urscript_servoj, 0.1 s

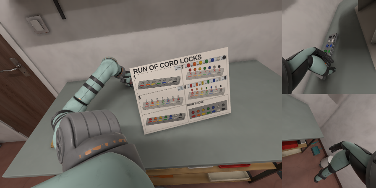R joints 107 83 -68 132 -128 100 -134, 428 -185 278, 0 0 -100, 100 0 0, 81, tips 13 -10 103, 18 89 104, 3 90 105. L joints -27 49 53 111 88 -88 28, 270 621 72, 1 1 -100, -92 -38 -1, 12, tips 13 -27 104, 20 -52 106, 6 -52 105. Torso joints 227. Base. Head 62 39. Camera 106 77 516, 26 68 -68, 88 -46 -13
servoj([1.8654, 1.4419, -1.1895, 2.3122, -2.2339, 1.7467, -2.3438]) # right
rq_move(0) # right
set_thumb([0.013, -0.010, 0.103]) # right
set_index([0.018, 0.089, 0.104]) # right
set_middle([0.003, 0.090, 0.105]) # right
servoj([-0.4640, 0.8544, 0.9299, 1.9364, 1.5387, -1.5394, 0.4917]) # left
rq_move(217) # left
set_thumb([0.013, -0.027, 0.104]) # left
set_index([0.020, -0.052, 0.106]) # left
set_middle([0.006, -0.052, 0.105]) # left
set_torso([0.227])
set_base([0.000, 0.000, 0.0000])
set_head([1.0906, 0.6875])

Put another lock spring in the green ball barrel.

servoj([1.8635, 1.4416, -1.1904, 2.3130, -2.2359, 1.7451, -2.3423]) # right
servoj([-0.5897, 0.7370, 1.0255, 2.0533, 1.6003, -1.5524, 0.4485]) # left
rq_move(216) # left
set_base([0.000, 0.000, 0.0002])
set_head([1.0890, 0.6871])
